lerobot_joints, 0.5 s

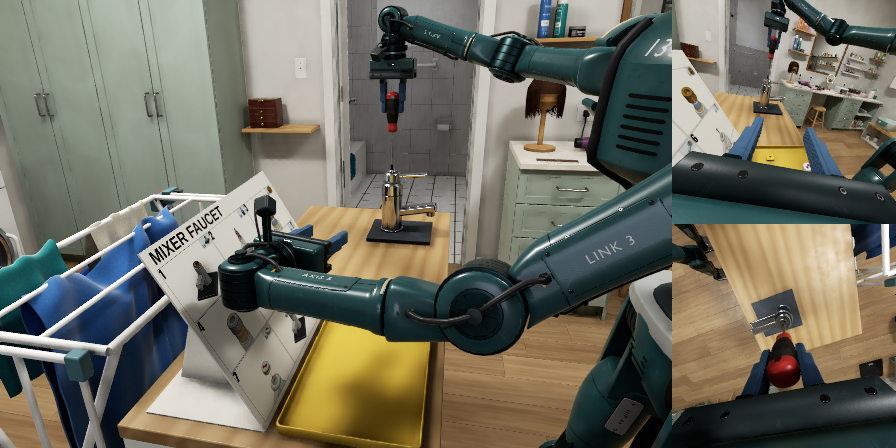R joints 94 59 -69 48 -105 109 -98, 497 -568 349, 0 0 -100, 100 -10 0, 33. L joints 49 1 -20 40 -78 92 -93, 537 -30 210, -25 -97 -6, -97 25 -1, 56. Torso joints 490. Base. Camera 332 667 508, 24 -90 -36, -97 -24 -3
{"right_j1.pos": 93.5, "right_j2.pos": 59.0, "right_j3.pos": -68.7, "right_j4.pos": 48.1, "right_j5.pos": -105.5, "right_j6.pos": 109.3, "right_j7.pos": -97.6, "right_grip.pos": 30, "left_j1.pos": 49.1, "left_j2.pos": 0.9, "left_j3.pos": -20.0, "left_j4.pos": 39.9, "left_j5.pos": -77.9, "left_j6.pos": 92.4, "left_j7.pos": -93.3, "left_grip.pos": 51, "t1.pos": 489.6, "forward.pos": 0.0, "left.pos": 0.0, "turn_left.pos": 0.0}

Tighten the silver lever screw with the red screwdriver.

{"right_j1.pos": 91.6, "right_j2.pos": 58.4, "right_j3.pos": -65.9, "right_j4.pos": 47.2, "right_j5.pos": -107.1, "right_j6.pos": 109.5, "right_j7.pos": -39.0, "right_grip.pos": 1, "left_j1.pos": 49.4, "left_j2.pos": 0.8, "left_j3.pos": -20.0, "left_j4.pos": 39.3, "left_j5.pos": -77.9, "left_j6.pos": 92.4, "left_j7.pos": -93.5, "left_grip.pos": 51, "t1.pos": 489.2, "forward.pos": -0.1, "left.pos": 0.0, "turn_left.pos": 0.0}
